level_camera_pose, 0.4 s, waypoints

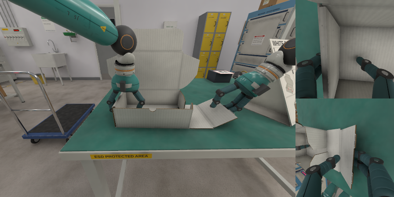R 260 200 345, -56 81 16, 83 56 7, 23, tips 0 -20 146, 12 21 147, -12 20 147. L -80 220 351, -6 99 9, 100 6 -3, 58, tips 0 38 145, 12 -38 147, -12 -38 147. Base. Head 0 26. Camera 241, 0 43 90, 100 0 0
R565550336444581516583556507023t500500500i500500500m500500500 L480555338494599509600506497058t500500500i500500500m500500500 B500500500 E500500

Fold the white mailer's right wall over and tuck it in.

R561548337453587517588547506009t500510500i500499500m500490500 L480559337490599509599510497074t500515502m500499500
